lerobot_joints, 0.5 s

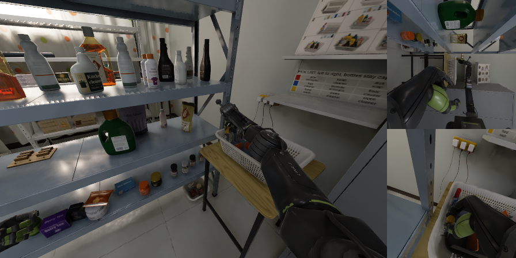R joints 85 42 -69 32 38 -70 91, 658 -605 879, 39 -1 -92, -1 -100 0, 12, tips 15 33 124, 24 58 125, 6 62 125, -10 43 56, -22 41 51. L joints 37 30 3 52 121 -109 44, 480 276 904, -47 -75 47, -65 65 40, 24, tips 15 -19 124, 16 -74 125, 7 -44 74, -10 -40 66, -21 -39 60. Torso joints 290. Base. Head -29 29. Camera 102 -44 1286, 77 -42 -48, -48 -88 0
{"right_j1.pos": 84.5, "right_j2.pos": 42.2, "right_j3.pos": -68.6, "right_j4.pos": 31.6, "right_j5.pos": 38.3, "right_j6.pos": -69.6, "right_j7.pos": 90.8, "right_grip.pos": 13, "right_thumb_x.pos": 14.7, "right_thumb_y.pos": 32.7, "right_thumb_z.pos": 123.9, "right_index_x.pos": 23.6, "right_index_y.pos": 58.4, "right_index_z.pos": 125.0, "right_middle_x.pos": 6.3, "right_middle_y.pos": 61.9, "right_middle_z.pos": 125.5, "right_ring_x.pos": -10.1, "right_ring_y.pos": 42.7, "right_ring_z.pos": 56.2, "right_little_x.pos": -21.5, "right_little_y.pos": 41.4, "right_little_z.pos": 51.3, "left_j1.pos": 36.9, "left_j2.pos": 30.1, "left_j3.pos": 3.4, "left_j4.pos": 52.4, "left_j5.pos": 121.4, "left_j6.pos": -108.5, "left_j7.pos": 44.4, "left_grip.pos": 25, "left_thumb_x.pos": 14.9, "left_thumb_y.pos": -19.5, "left_thumb_z.pos": 124.0, "left_index_x.pos": 15.5, "left_index_y.pos": -73.7, "left_index_z.pos": 124.8, "left_middle_x.pos": 6.6, "left_middle_y.pos": -44.0, "left_middle_z.pos": 74.1, "left_ring_x.pos": -9.9, "left_ring_y.pos": -40.2, "left_ring_z.pos": 66.0, "left_little_x.pos": -21.1, "left_little_y.pos": -39.1, "left_little_z.pos": 59.8, "t1.pos": 289.5, "forward.pos": 0.0, "left.pos": 0.0, "turn_left.pos": 0.0, "pan.pos": -28.6, "tilt.pos": 28.5}

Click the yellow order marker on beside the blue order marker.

{"right_j1.pos": 84.2, "right_j2.pos": 42.3, "right_j3.pos": -68.4, "right_j4.pos": 31.5, "right_j5.pos": 38.3, "right_j6.pos": -69.1, "right_j7.pos": 90.7, "right_grip.pos": 0, "right_thumb_x.pos": 15.3, "right_thumb_y.pos": 54.7, "right_thumb_z.pos": 116.0, "right_index_x.pos": 21.9, "right_index_y.pos": 49.2, "right_index_z.pos": 121.3, "right_middle_x.pos": 5.6, "right_middle_y.pos": 47.9, "right_middle_z.pos": 118.9, "right_ring_x.pos": -10.3, "right_ring_y.pos": 43.0, "right_ring_z.pos": 55.8, "right_little_x.pos": -21.1, "right_little_y.pos": 41.4, "right_little_z.pos": 51.3, "left_j1.pos": 36.8, "left_j2.pos": 30.1, "left_j3.pos": 3.4, "left_j4.pos": 52.6, "left_j5.pos": 121.4, "left_j6.pos": -108.5, "left_j7.pos": 44.5, "left_grip.pos": 25, "left_thumb_x.pos": 15.0, "left_thumb_y.pos": -19.7, "left_thumb_z.pos": 124.1, "left_index_x.pos": 15.5, "left_index_y.pos": -73.7, "left_index_z.pos": 124.8, "left_middle_x.pos": 6.6, "left_middle_y.pos": -43.6, "left_middle_z.pos": 73.4, "left_ring_x.pos": -9.9, "left_ring_y.pos": -40.2, "left_ring_z.pos": 65.8, "left_little_x.pos": -21.6, "left_little_y.pos": -39.0, "left_little_z.pos": 59.3, "t1.pos": 289.5, "forward.pos": 0.1, "left.pos": 0.0, "turn_left.pos": 0.0, "pan.pos": -28.6, "tilt.pos": 28.5}
